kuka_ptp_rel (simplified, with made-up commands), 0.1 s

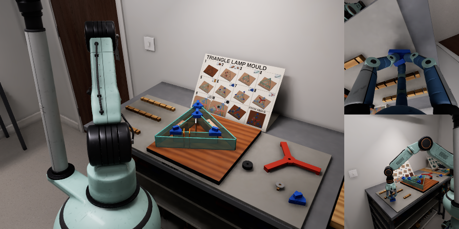R joints -51 42 83 -7 51 21, 352 456 73, 0 0 -100, 82 57 0, 11, tips 0 -13 146, 11 7 147, -12 7 146. Torso joints 291. Base. Camera -403 -551 756, 66 54 -52, 61 -79 -5

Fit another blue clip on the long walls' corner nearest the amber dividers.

PTP_REL {A1 0.67, A2 -3.54, A3 3.18, A4 0.09, A5 0.24, A6 -3.11}
GRIP(0.0)
